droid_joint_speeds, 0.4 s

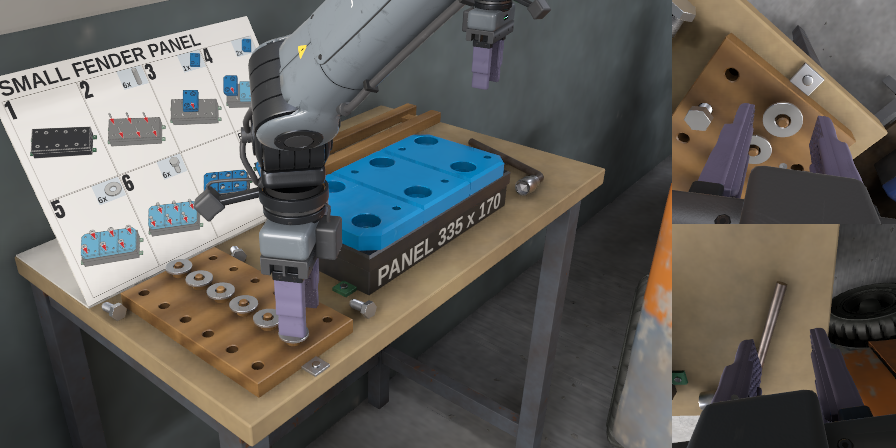R joints -12 26 -13 95 -60 -65 67, 289 -262 112, 0 0 -100, 17 -98 0, 40. L joints -41 27 2 93 -30 -45 -110, 114 381 43, 0 0 -100, -50 87 0, 45. Torso joints 728. Base. Camera -362 831 511, 60 -64 -48, -74 -68 -1

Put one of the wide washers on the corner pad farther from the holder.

[0.00, 0.00, 0.00, 0.00, 0.00, 0.00, 0.00, 0.58, 0.15, 0.00, -0.07, -0.24, 0.03, 0.10, -0.06, 0.56, 0.000, 0.000, 0.000, 0.000]
